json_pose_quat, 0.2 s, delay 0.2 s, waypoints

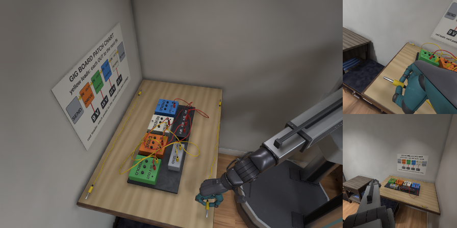R 521 511 69, -5 32 -94, 99 17 0, 0, tips 18 36 104, 19 60 104, 7 32 70, -8 28 65, -17 31 56. Base. Camera 548 820 902, 25 -64 -72, -94 -35 -1
{"arm": {"position": [0.521, 0.511, 0.069], "rotation": [0.126, -0.635, -0.754, -0.108], "gripper": 0.000, "thumb": [0.018, 0.036, 0.104], "index": [0.019, 0.060, 0.104], "middle": [0.007, 0.032, 0.070], "ring": [-0.008, 0.028, 0.065], "little": [-0.017, 0.031, 0.056]}, "base": [0.000, 0.000, 0.000]}

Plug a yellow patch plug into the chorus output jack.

{"arm": {"position": [0.565, 0.464, 0.187], "rotation": [0.072, -0.633, -0.768, -0.061], "thumb": [0.019, 0.046, 0.098], "index": [0.021, 0.048, 0.097], "ring": [-0.008, 0.029, 0.064], "little": [-0.016, 0.031, 0.057]}}
